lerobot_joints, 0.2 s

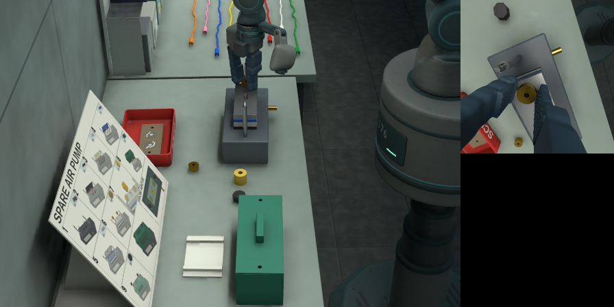R joints 25 29 119 0 32 -56, 454 -197 132, 0 0 -100, -52 85 0, 29. Torso joints 264. Camera 965 1348 1146, -22 -77 -60, -95 30 -2
{"j1.pos": 24.9, "j2.pos": 28.8, "j3.pos": 118.8, "j4.pos": -0.1, "j5.pos": 32.1, "j6.pos": -56.2, "grip.pos": 32, "t1.pos": 263.6}

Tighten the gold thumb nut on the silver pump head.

{"j1.pos": 25.6, "j2.pos": 28.6, "j3.pos": 119.2, "j4.pos": -0.5, "j5.pos": 32.0, "j6.pos": -85.8, "grip.pos": 32, "t1.pos": 263.6}
